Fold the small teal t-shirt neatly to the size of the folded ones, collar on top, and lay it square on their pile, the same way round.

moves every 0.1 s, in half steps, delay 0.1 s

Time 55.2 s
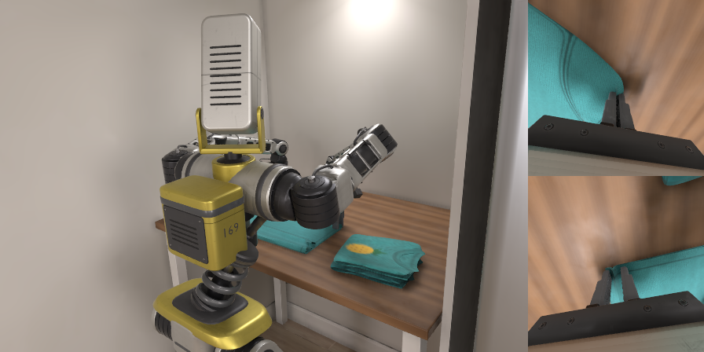C518 R552655577500600500435500424018e566568514 L507655644500600500565500576003e451583602

R497506494
R498506495500500500495
R497506496
R497506496497500501497
R496506495
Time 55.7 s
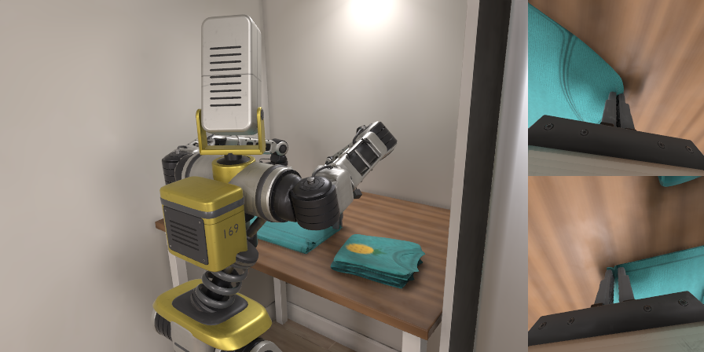C518 R552655577500600501435501424005e566567514 L507655644500600500565500576003e450583602

hold
R497506496500500500500
R497506496
hold
R499506497
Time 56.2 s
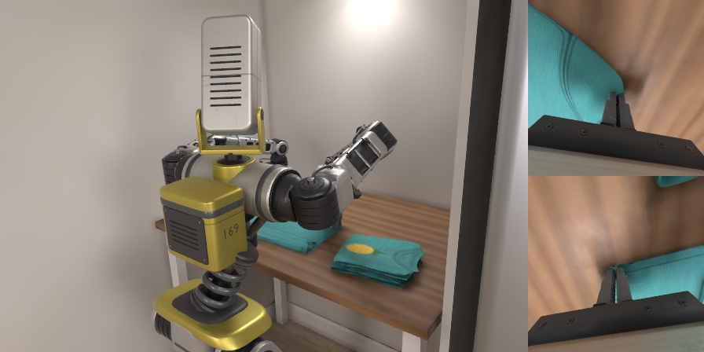C518 R551655576500600501435500424005e566567514 L507655644500600500565500576003e450583602

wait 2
R499500497 L496492498
R497494496 L496478495
R497488496 L494466494e484474500
R497486496 L491464491e483474502
R497486496 L490466490e479474500
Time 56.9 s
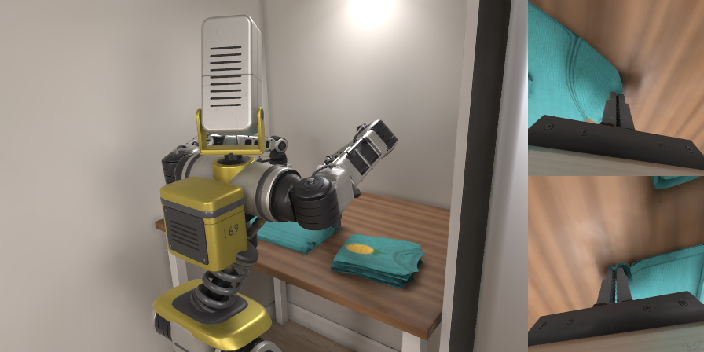C518 R551653575500600500435500424005e567565513 L506650643500600500565500576002e447579602

R497486496 L489468487e477480501
R496488495501500498500 L485464485501500498500e471478502
R496488495505500496500 L485462482
R495488493505500496500 L482464479501500498500
R495488493505500496500 L480464475501500498500
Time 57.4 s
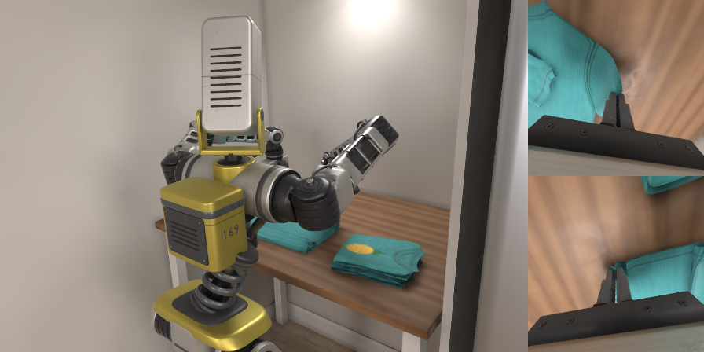C518 R549650574502600503435503424005e567561511 L501639638501600501565498576002e439573602

R493492492505500496500 L478466474501500498500
R491492491505500496500 L476470473501500498500
R493492492507500495500 L475474470504500497500
R493492492508500493500e500480491 L473476469504500497500
R491494491509500491500e502484492 L472480468504500497500
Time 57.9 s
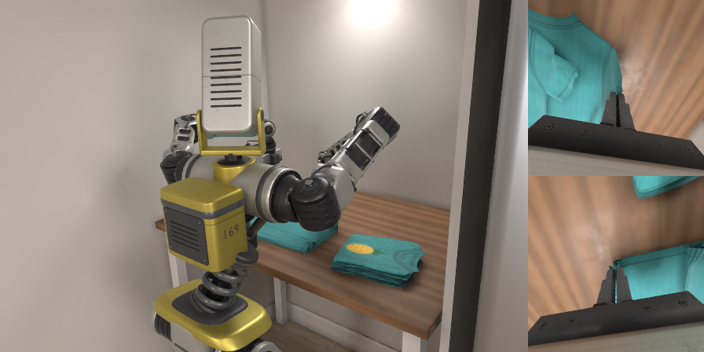C518 R548648572506599508435510424005e567556509 L496632631503600504565495576002e426569601

R491496491509500491500e502486492 L472482468502500496500
R491496491509500491500e497484494 L470486467502500496500
R490496490509500491500 L471492466504500497500
R490498490508500493500 L471498466504500497500
R491500488508500493500e495488497 L471500466505500496500
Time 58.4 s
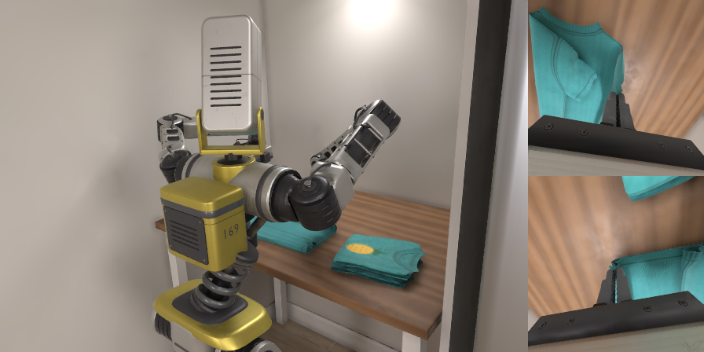C518 R545646569514598516437522426005e565551508 L488628622506600508565490575002e414569598

R491502488509500491500e499494497 L469502465505500496500
R491502488509500491500e498496499 L469504465504500497500
R491502491509500491500e496496500 L470504467502500496500
R493502492509500491500e498496499 L472506468502500496500
R495502493509500491500e496500503 L473512469504500497500
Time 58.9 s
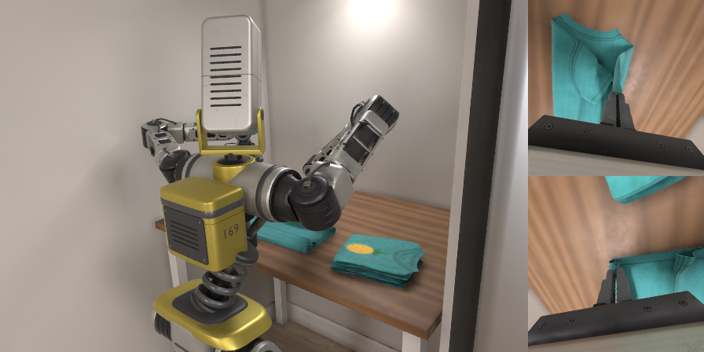C518 R543647566521594525439533428005e565550507 L480629613510599511564485575002e402572593

R496504495509500491500e495500504 L475516470
R496506495510500490500 L476522473501500498500
R497506496512500491500 L478528474501500498500
R497504496512500491500 L480532475501500498500
R496504498512500491500 L482530479503500499500
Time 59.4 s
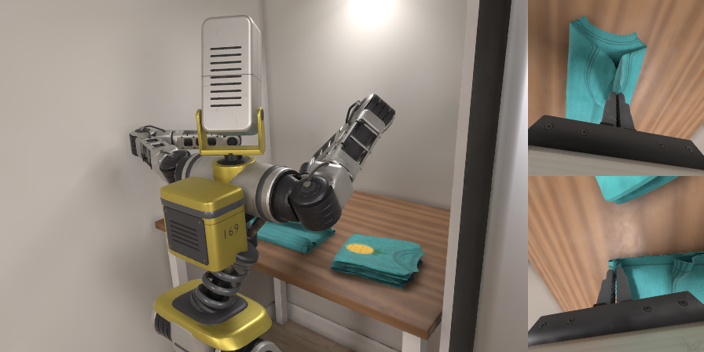C518 R542648565529589534442545432005e562549509 L473635605512598514564482575002e394577589

R496506498511500488500 L483528481
R497506496511500488500 L484526484501500498500
R497506496512500491500 L487524486
R496506495512500491500 L489522487501500498500
R497504496510500490500 L491522488
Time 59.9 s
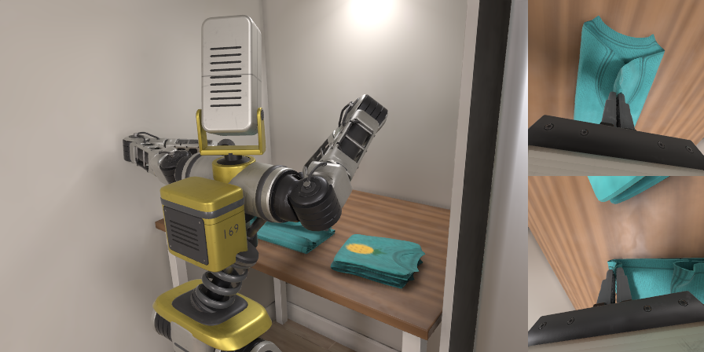C518 R541649564538581545447559439005e559551512 L469643600513598515564480575002e390581586

R497504496510500490500e496516511 L491520491
R499504497509500491500 L493518492
R496504498507500495500e505520507 L495518493
R496502498507500495500 L494516494
R498502499507500495500 L496514495
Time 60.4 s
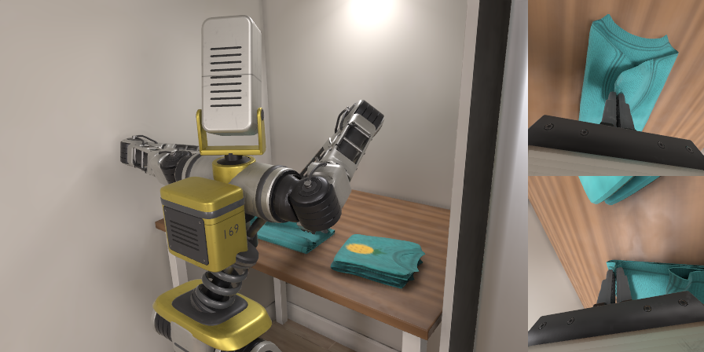C518 R540650563544574551452567444005e559555515 L467648598513598515564480574002e389582585

R498504499506500494500 L496512495
R498502499505500496500 L496510498
L498506499
R501500498501500498500
hold
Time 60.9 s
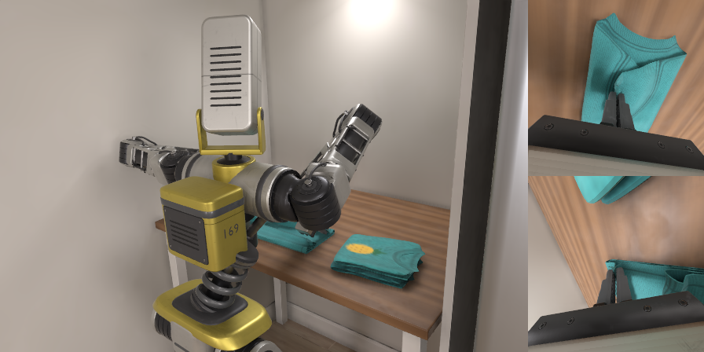C518 R540651563546571554454571446005e557556516 L466650597513598515564480575002e388582584

hold
hold
R502502501495500504505 L502502501500500500510
R502500501490500510513 L502502501499500502515
R500498500487502511500 L500502500498500504500
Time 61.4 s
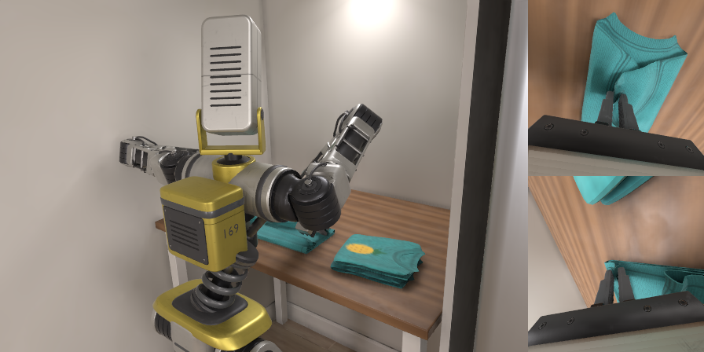C518 R540651563543575550451566443018e559555515 L467650597513598515564481575017e389582585

R498500499487500511503 L498502499495500504503
R496502495486500513500 L497502496493500505500
R495504493482500515503 L495502493493500505503
R491502491481500517500 L490502490493500508500
R488502489481500517503 L487502486492500507503
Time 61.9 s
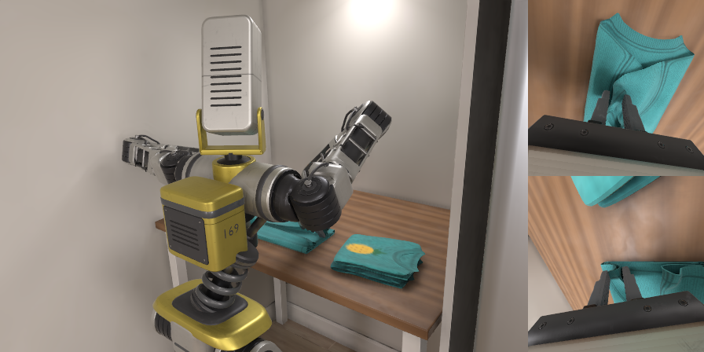C518 R539651562533586539444551435024e563553511 L465651596508599509564488576023e390582586

R487502486482500515500 L487502486492502507500
R485502485482500515500 L485502485492500507500
R486502483483500514500 L486500483492500507500
R486504481486500513500 L486500483493500508500
R484504480487500511500e505500496 L486500483494500506500
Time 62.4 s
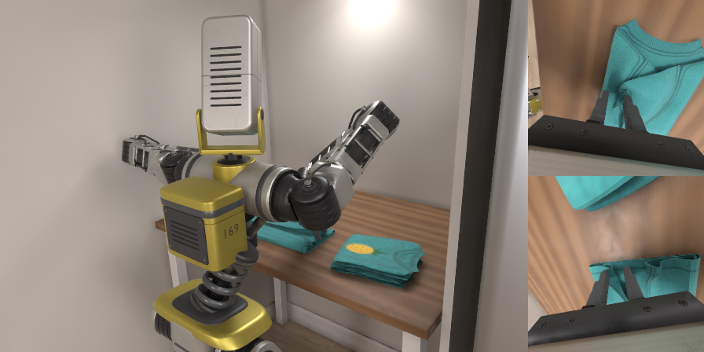C518 R535652557521595525438533428027e567554508 L462651592502600502565498576026e390582586

R482502479487500511500 L485500482493500505500
R481500480487500511500 L483500481492500507500
R481500480486500513500 L485500482493500508503
R486502483487500511500 L488500484494500506500
R491500488487500511503 L490498490493500505500
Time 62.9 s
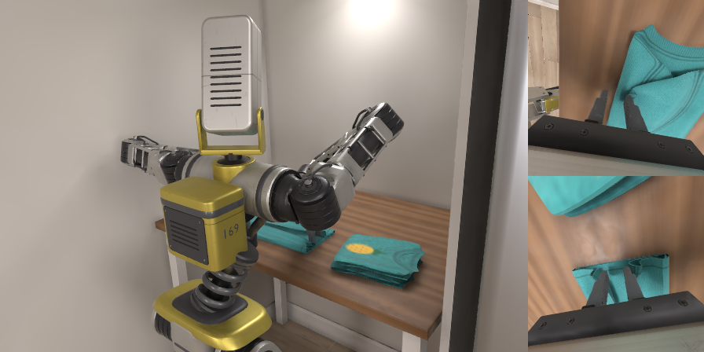C518 R530652552510599512435515425027e569555507 L457651587496600495565507576029e389582585

R494494494490506510500 L491494495495494504500
R496488500493512508500 L494488499499488502500
R495478502494514506500 L492478502503484499500
R495472502495516504503 L489472503503484499503
R494472503495516504500 L490474506503484499500
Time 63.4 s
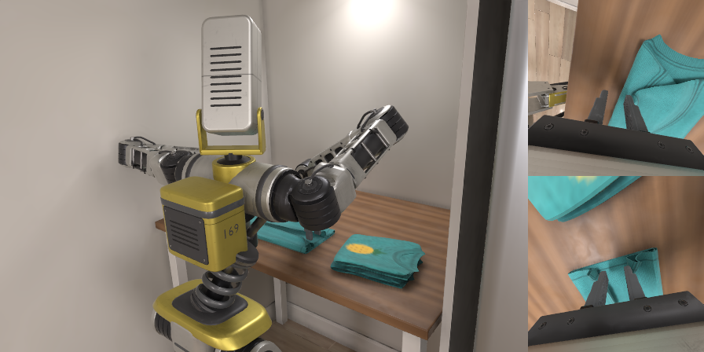C518 R529648551505600505428507431033e570555505 L455646587495600494557507582032e386583583

R494476506494516506500 L489478508502484501500
R493480508497524505500 L491482509502478501500
R494484506499530502500 L493486508502470501500
R493484508500532500500 L493490508502466501500
R494486511500534500503e486484504 L492490510501466498503
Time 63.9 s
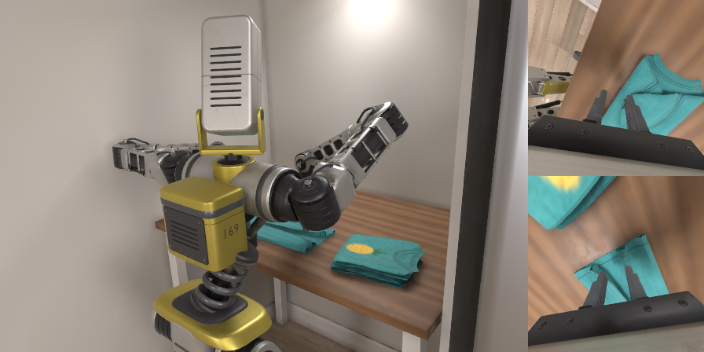C518 R527642553502600502412503453033e569553505 L453642589496600495533506594032e384583580

R495486513499534502500e485486506 L492490510501466498500
R496486516499534502500 L492490510502466501500
R496488516500532500500 L493492508502468501500
R496488516500532500500 L492492510502468501500
R495488518500534500500 L492492510502466501500
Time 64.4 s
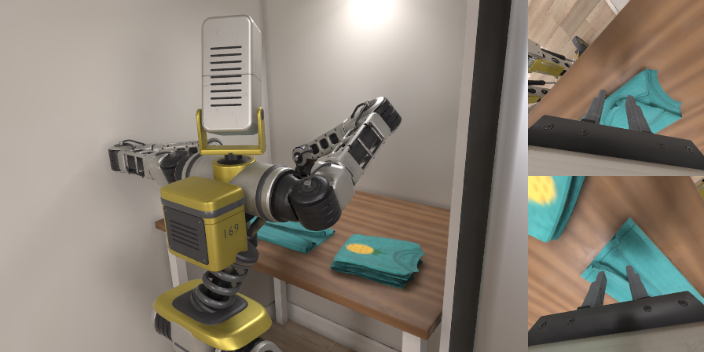C518 R526638558502600501402502483036e566551507 L451639592498600496502504600035e382584578

R496488520502534501500 L494494511503466499500
R496488523502534501500 L494494511503468499500
R495490525499532502500 L493494512502468501500e497508494
R494490527499532502500 L493494512502466501500e497508494
R495490525499534502503 L493494512500466500503e497508494
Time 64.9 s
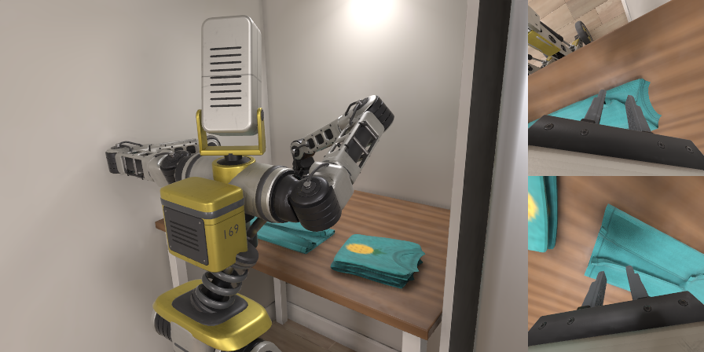C518 R524635564501600500401501515037e562550510 L449637595499600497470502595036e380586576

R496492528500534500500 L495494513503466499500
R497494530500532500500 L495496513503468499500
R496494532500532500500 L494496515502468501500
R496494532502534501500 L494496515502466501500
R496496532502534501500 L496498516503466499500
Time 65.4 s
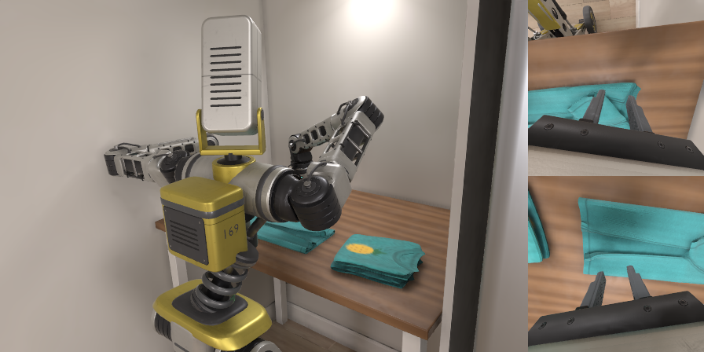C518 R523634572501600500409501542039e556551514 L448636598500600499445501583038e380586575

R497498535500534500500 L496498516501466498500
R496498537499534502500 L496498516500468500500
R495498534499530502500 L496500516502470501500
R497498521500518500500 L497500510502480501500
R499500506
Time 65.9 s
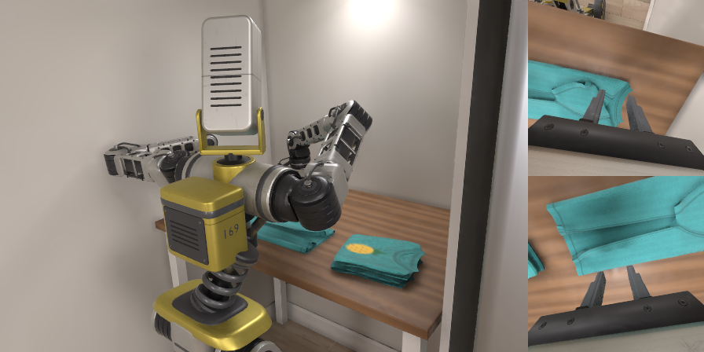C518 R522633580500600500424500565039e551554518 L447636602500600500424500565038e380586575

hold
hold
L502500501
R503500499 L504500502 B500500501
R504500497500502500500 L504500500500502500500 B500500504
R505500498 L504500500 B500500507
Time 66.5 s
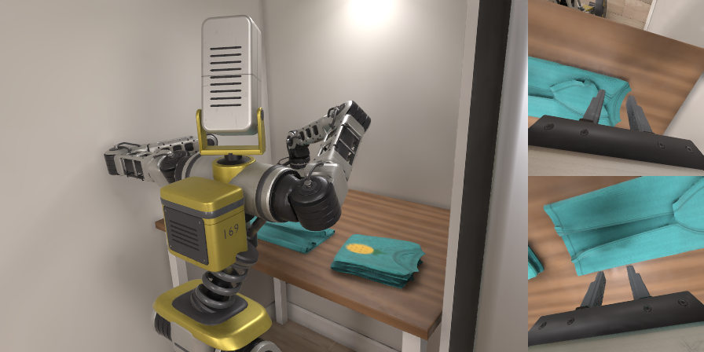C518 R522633580500600500424500565039e551554519 L446636602500600500424500565038e380586575

R506500497500502500500 L506500501500502500500 B500500510
R509500496500502500500 L512500502500502500500 B500500513
R513500493500504500500 L517500502500504500500 B500500515
R516500493500506500500 L519500503500506500500 B500500517
R519500490500506500500 L522500505500506500500 B500500519
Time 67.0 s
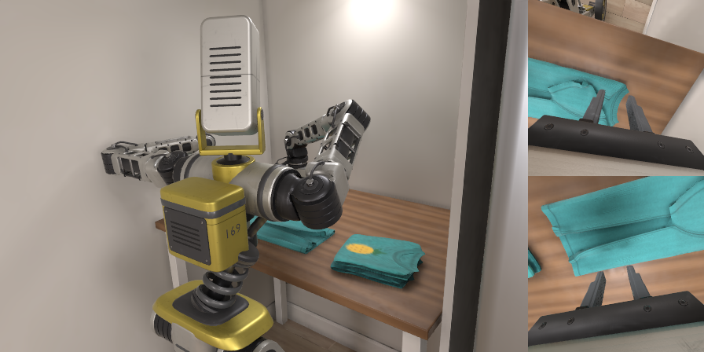C518 R520633581500600500423500564039e551553521 L444636601500600500423500564038e377584574

R522500489500506500500 L527500506500506500500 B500500520
R525500488500506500500 L530500507500506500500 B500500521
R527500485500508500500 L533500507500508500500 B500500522
R527500485500508500500 L533500507501508498500 B500500523
R528500486500508500500 L535500508501508498500 B500500523
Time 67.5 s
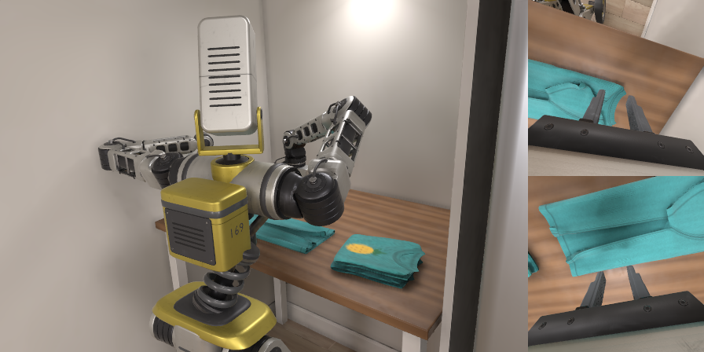C518 R519633582500600500422500563039e553551524 L443636601500600500422500563038e376580573

R529500484500508500500 L535500508500508500500 B500500523
R531500485500508500500e516484484 L536500509500510500500 B500500522
R529500484500508500500e516486484 L536500509500510500500e530478528 B500500521
R528500486500510500500 L535500508500508500500e529478525 B500500519
R528500486500510500500 L535498508500508500500 B500500518
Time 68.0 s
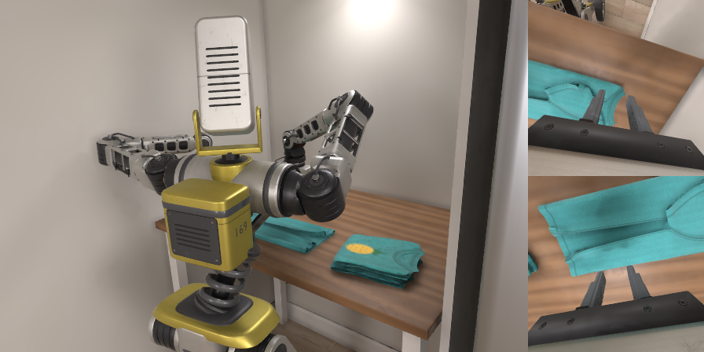C518 R519633582500600500422500562039e555548527 L442636601500600500422500563038e376575573

R526498487500508500500 L533500507500508500500 B500500516
R523500487500506500500 L528500506501506498500 B500500513
R522500489500506500500 L525500505500506500500 B500500510
R518500492500504500500 L522500505500506500500 B500500508
R516500493500504500500 L519500503 B500500505
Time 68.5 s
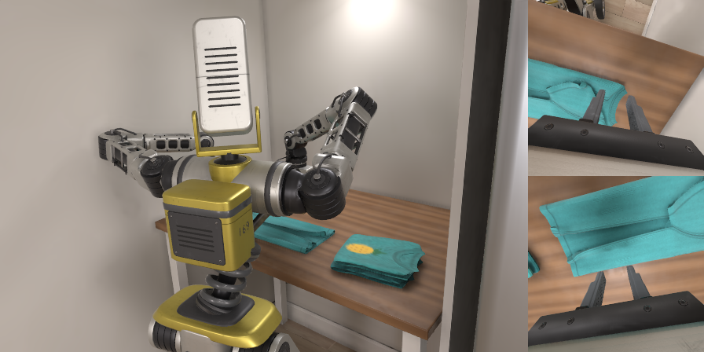C518 R520633581500600500423500564039e558547528 L444636601500600500423500564038e378572574

R510500494 L514500503500502500500
R510500494500504500500 L512500502500504500500 B500500501
R509500496 L510500503 B500500502
R506500497 L508500502 B500500504
R504500497 L506500501500502500500 B500500505
